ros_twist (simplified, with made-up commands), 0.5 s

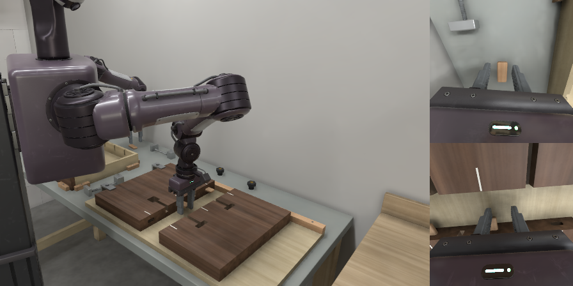R 388 -29 30, -1 3 -100, -94 -34 1, 36. L 443 655 30, 0 0 -100, -99 -12 0, 40. Base. Camera -34 -906 630, 48 80 -35, 86 -51 3

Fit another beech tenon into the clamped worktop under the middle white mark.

right_twist: {linear: {x: -0.008, y: 0.021, z: 0.000}, angular: {x: 0.01, y: 0.01, z: 0.00}}
right_gripper: {position: 0.036}
left_twist: {linear: {x: -0.001, y: -0.001, z: 0.001}, angular: {x: 0.00, y: 0.00, z: 0.00}}
left_gripper: {position: 0.040}
cmd_vel: {linear: {x: 0.000, y: 0.000}, angular: {z: 0.000}}
